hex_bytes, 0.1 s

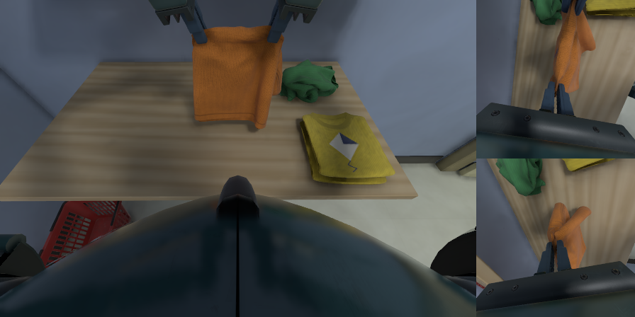R 67 145 389, -17 90 41, 1 42 -91, 7. L -70 146 385, 19 89 41, -1 42 -91, 7. Base. Head 0 55. Camera 1183, 0 82 57, 100 0 0

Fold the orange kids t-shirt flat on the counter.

800800800800800800F1D800800800800800800F2E8007427FF800800
